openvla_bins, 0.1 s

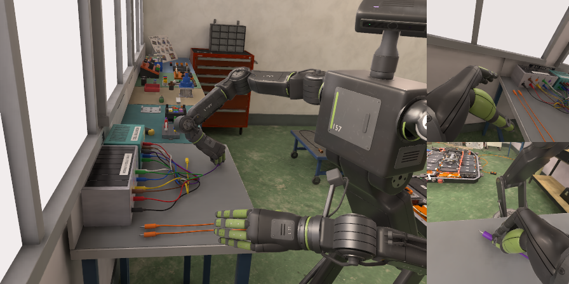R 18 76 1411, 12 68 72, 93 17 -32, 0, tips 14 43 124, 17 52 126, 6 44 69, -10 41 61, -21 40 56. L 67 164 729, -38 19 91, 92 18 34, 96, tips 15 12 123, 21 -106 124, 4 -106 125, -13 -107 122, -28 -104 102. Base. Camera 602, 6 -93 -36

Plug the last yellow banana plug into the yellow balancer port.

128 127 128 128 128 128 0 128 128 128 128 128 128 128 128 128 128 128 128 128 128 128 128 128 128 128 128 128 255 128 128 128 128 128 128 128 128 128 128 128 128 128 128 128 128 128 128
